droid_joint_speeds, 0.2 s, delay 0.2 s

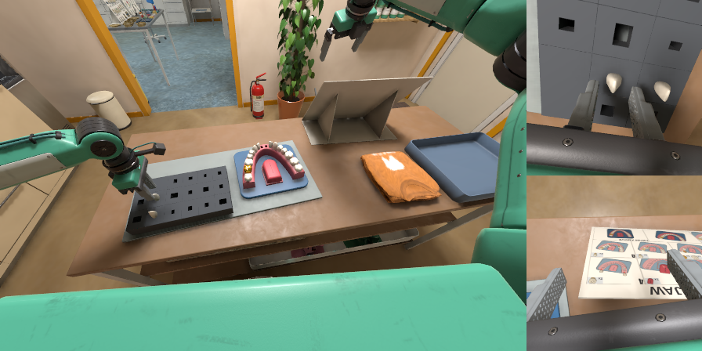R joints 116 31 -108 58 -82 76 11, 820 -306 342, 42 -4 -91, 23 -96 15, 110. L joints 94 71 -98 126 88 -85 -24, 451 326 93, 1 -1 -100, -98 -18 -1, 33. Torso joints 523. Base. Camera 130 -3 548, 62 -4 -78, -6 -100 0

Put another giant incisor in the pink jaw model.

[-0.01, 0.00, 0.00, 0.01, 0.00, -0.01, 0.00, 0.00, -0.02, -0.01, -0.07, -0.01, -0.06, 0.07, 0.00, 0.70, 0.006, 0.000, 0.000, 0.00]
